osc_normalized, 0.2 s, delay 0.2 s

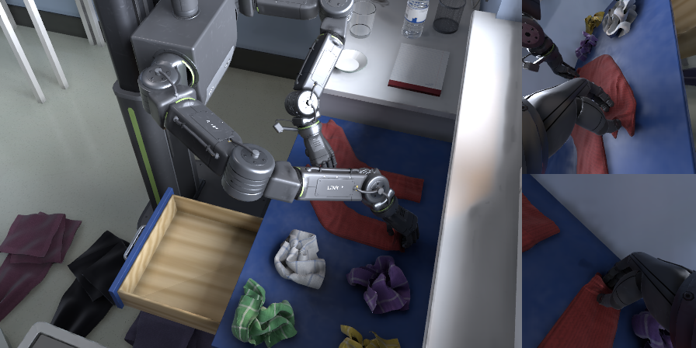R 677 -222 123, 0 0 -100, 100 0 0, 21, tips 12 21 105, 18 54 106, 3 56 105, -10 55 102, -23 57 92. L 430 -84 122, 11 9 -99, -64 77 -1, 24, tips 13 -21 105, 17 -59 105, 4 -57 105, -10 -55 102, -23 -58 92. Base. Camera 606 -992 1217, -23 60 -77, 95 32 -3

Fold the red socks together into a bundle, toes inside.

[-0.010, -0.003, 0.000, 0.000, 0.000, 0.000, 0.83, 0.000, 0.015, 0.000, 0.000, -0.021, 0.001, 0.000, -0.013, 0.005, 0.000, -0.025, 0.000, 0.000, -0.019, 0.000, 0.002, -0.009, 0.000, 0.000, 0.000, 0.000, 0.72, 0.000, -0.018, 0.000, 0.000, 0.015, 0.000, 0.000, 0.027, -0.001, 0.000, 0.019, 0.000, 0.000, 0.018, 0.000, 0.000, 0.000, 0.000]
